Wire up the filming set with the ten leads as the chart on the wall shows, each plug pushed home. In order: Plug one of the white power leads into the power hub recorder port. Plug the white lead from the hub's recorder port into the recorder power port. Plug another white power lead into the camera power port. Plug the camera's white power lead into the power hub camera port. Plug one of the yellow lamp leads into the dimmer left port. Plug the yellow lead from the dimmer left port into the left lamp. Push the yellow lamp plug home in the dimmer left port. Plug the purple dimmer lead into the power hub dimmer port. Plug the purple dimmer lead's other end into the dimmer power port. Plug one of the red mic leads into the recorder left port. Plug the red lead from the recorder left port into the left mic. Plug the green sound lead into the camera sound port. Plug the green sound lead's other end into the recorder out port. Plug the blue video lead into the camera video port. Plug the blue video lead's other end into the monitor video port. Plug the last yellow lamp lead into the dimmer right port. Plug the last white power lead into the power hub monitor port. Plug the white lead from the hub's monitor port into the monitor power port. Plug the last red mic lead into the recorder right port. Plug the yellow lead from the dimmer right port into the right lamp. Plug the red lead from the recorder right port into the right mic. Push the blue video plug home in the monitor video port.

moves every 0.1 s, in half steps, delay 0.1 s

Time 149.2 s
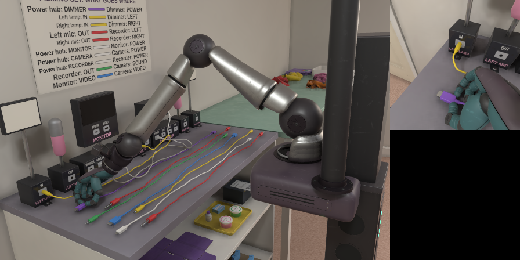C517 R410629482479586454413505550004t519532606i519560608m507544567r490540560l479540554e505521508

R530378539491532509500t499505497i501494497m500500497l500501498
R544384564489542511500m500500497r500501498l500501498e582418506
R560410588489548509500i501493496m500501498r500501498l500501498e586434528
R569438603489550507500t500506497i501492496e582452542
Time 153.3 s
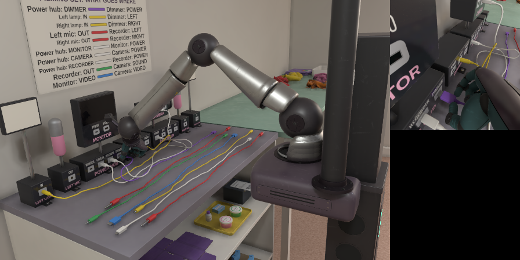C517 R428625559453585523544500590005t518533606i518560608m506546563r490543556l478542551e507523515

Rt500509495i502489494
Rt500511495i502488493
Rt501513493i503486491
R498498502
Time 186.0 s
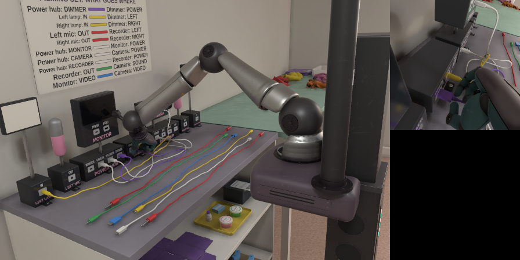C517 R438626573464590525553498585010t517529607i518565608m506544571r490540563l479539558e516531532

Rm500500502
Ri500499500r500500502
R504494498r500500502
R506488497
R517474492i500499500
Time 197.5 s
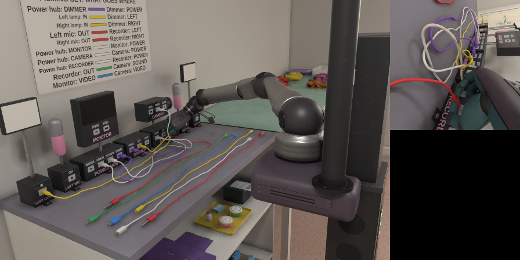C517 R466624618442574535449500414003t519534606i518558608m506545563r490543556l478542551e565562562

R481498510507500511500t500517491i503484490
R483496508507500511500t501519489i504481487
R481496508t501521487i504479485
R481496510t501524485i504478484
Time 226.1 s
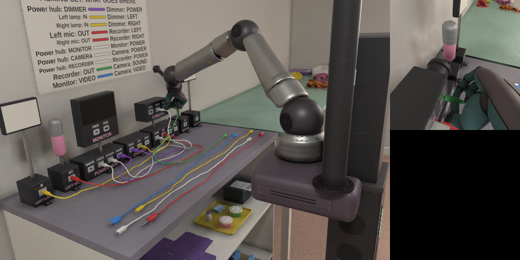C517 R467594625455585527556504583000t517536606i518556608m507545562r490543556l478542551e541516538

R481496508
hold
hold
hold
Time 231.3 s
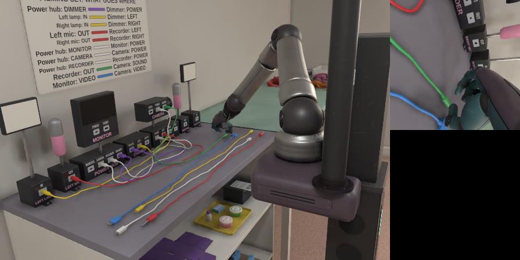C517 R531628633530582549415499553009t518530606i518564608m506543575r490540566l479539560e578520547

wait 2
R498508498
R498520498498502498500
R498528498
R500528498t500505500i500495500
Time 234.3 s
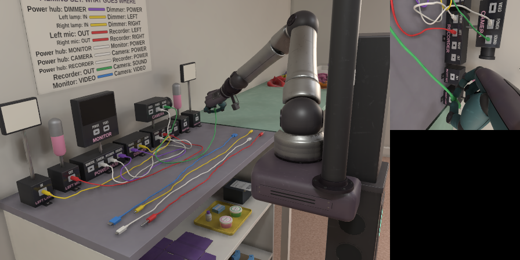C517 R518599629506569572401511498002t518534606i519557608m506545563r490543556l478542551e587508536

R429474485510452477500t500505498i501495497e455496506
R426498493508454475500
R430522501508454475500
R435538508507454473500
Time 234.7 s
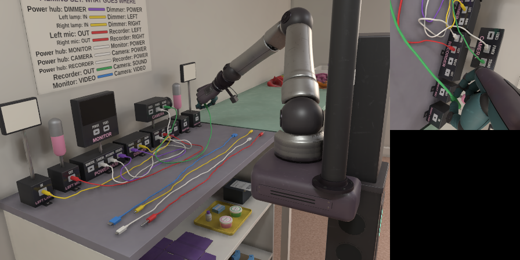C517 R507595627495565576406524474002t518534606i519557608m506545563r490543556l478542551e580509538

R447552511505454472500
R453558514503454470500
R458562516503456470500
R460562516501456470500
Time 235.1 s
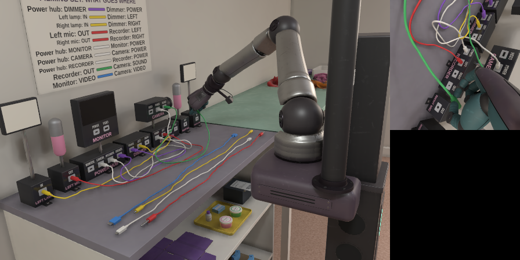C517 R498603630486565575420538453002t518534606i519557608m506545563r490543556l478542551e572516545

R462562516501456470500
R460562518499456470500
R454568522499460472500
R449572525498468476500
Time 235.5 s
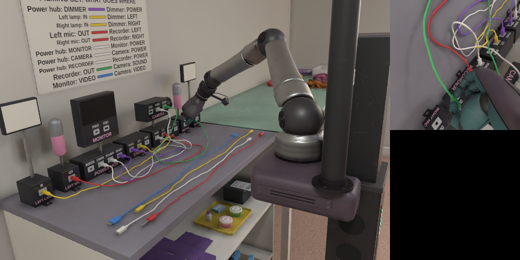C517 R491613633479567571441549436002t518534606i519557608m506545563r490543556l478542551e562527552

R447566525500478484500
R454552524
R468530515
hold
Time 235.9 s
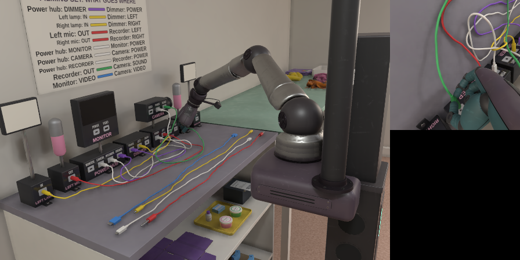C517 R483623637477570567453553429002t518534606i519557608m506545563r490543556l478542551e552540556

R494502501500500500500
hold
hold
hold
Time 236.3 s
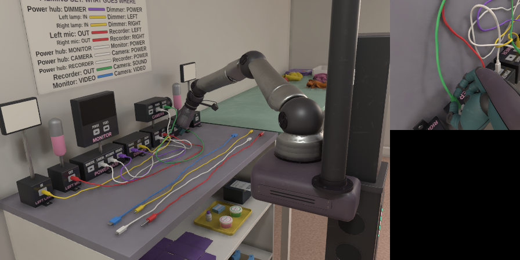C517 R482624638477570567454553429002t518534606i519557608m506545563r490543556l478542551e551541556

R496500502496500504500
R492500503491500505500
R489500505491498505500
R489500505
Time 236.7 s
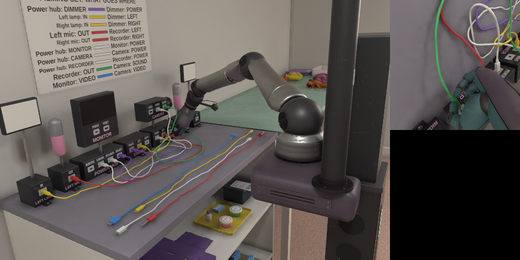C517 R481624638476572566453550428002t518534606i519557608m506545563r490543556l478542551e551544557

R489500505
R491498505
R492496503
R492494503
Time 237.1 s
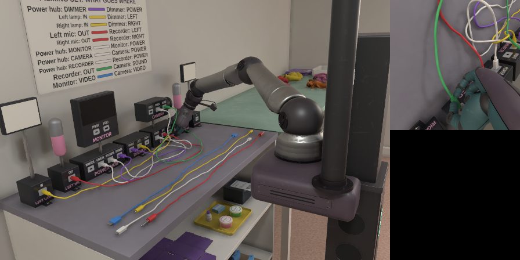C517 R479625639474572564453549426002t518534606i519557608m506545563r490543556l478542551e549547557

hold
Rt500505497i501494497
Rt500507496i501493496
Rt500508496i501492496
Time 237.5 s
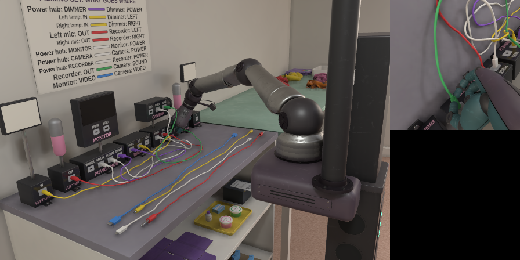C517 R478624639475572564453549426002t518534606i519557608m506545563r490543556l478542551e548547557

Rt501509496i502491495
Rt501510495i502490494
Rt501512494i503488493
Rt501517490i503483489m500500501
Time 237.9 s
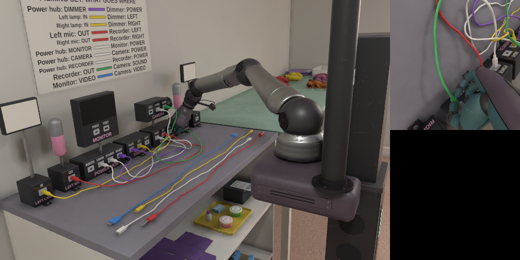C517 R478624639475572564453549426002t518534606i518557608m506545563r490543556l478542551e548547557

R498498500502500502500t503525483i506478482
R494496501502500504500i506477482
R490496503503498506500t503526482i506476481
R485496505i506476481m500500499
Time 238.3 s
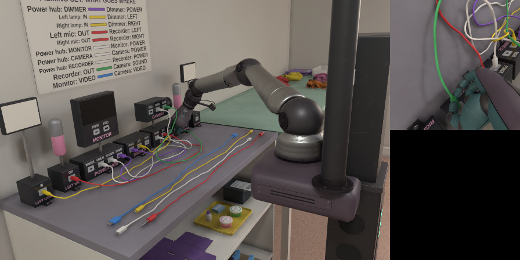C517 R478624639474572564453549426002t518534607i519557608m506545563r490543556l478542551e549548557

R483496506503496506500t502527481
R483496506503496506500
R481494508505496507500
R479494510
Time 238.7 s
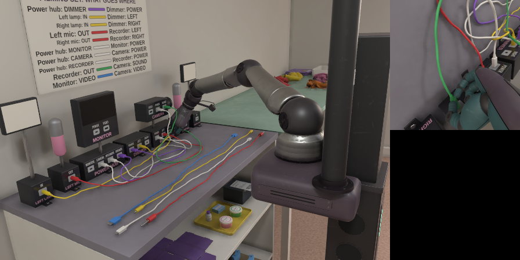C517 R477624640471570565453548426001t519534607i519556607m506545562r490543556l478542551e549549558

R475494512
R479496510
hold
hold
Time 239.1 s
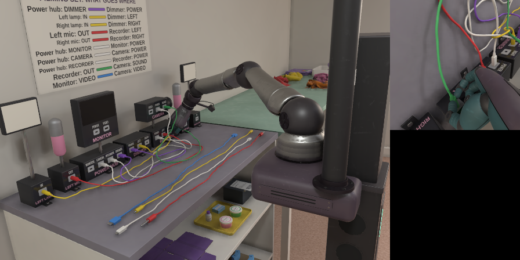C517 R475624641470569565453549426001t521534607i519556607m506545562r490543556l478542551e547551558

Rt500527481i505477483
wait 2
R494498503
R500498500t499521486i503481488
R502498498t499508496i501493497
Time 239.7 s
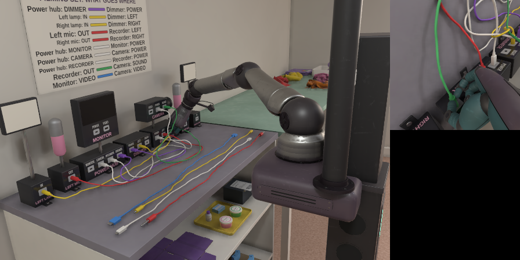C517 R475624641469569565453549426001t522534607i519556607m506545562r490543556l478542551e548550558

Rt500499500i500501500
R500498498t500497501i499503500
Rt500495501i499505500
Rt500496500
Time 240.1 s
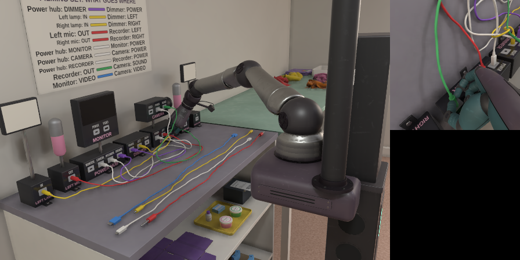C517 R475624641469569566453549427004t522532607i519558607m506545562r490543556l478542551e548549558

Ri500502500
Rt500500499
R502496498
R502494496
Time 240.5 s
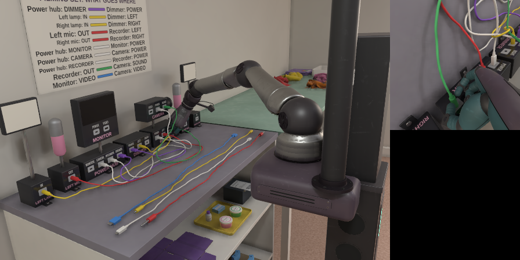C517 R475624641469569566453549427009t522529606i518561607m506545562r490543556l478542551e548549558

R507490495
R517478490t499500500i500501500m500499503r500499502l500499501
R530464483t497501500i499502500m500499506r500497503l501497503
R549440474500504502500r500499505l500499504
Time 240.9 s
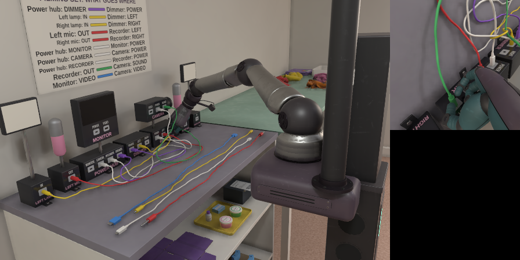C517 R477621640469569566453549427008t521530606i518562607m506544565r490542558l478541552e551546557

R564424466498508504500t497495500i499507500m500500506r500499503l500499503
R568418462495520506500i499506501m500500506r500500502l500501504
R564424464493532509500t498496500r500500502l501499504
R557432467493542513500m500500503r500500502l501499504
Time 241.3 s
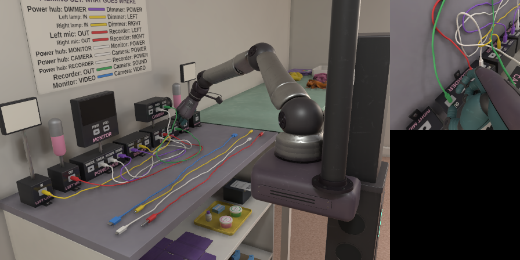C517 R487610635473569567445546430016t518525606i517568608m506544573r490541561l478540557e561530553

R553436469491546513500r500500502
R553440471491548515500r500500502
R555440473491548513500r500500502
R559446475491548515500r500500502
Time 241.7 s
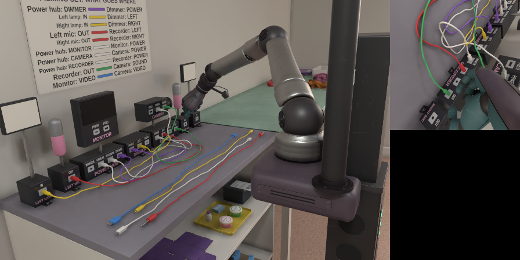C517 R495601631485570569426539445016t517525606i517569608m506544574r490541564l479539559e569518546

R562450478493548513500
R568460480493548515500
R574468483493548513500
R577480489491548515500
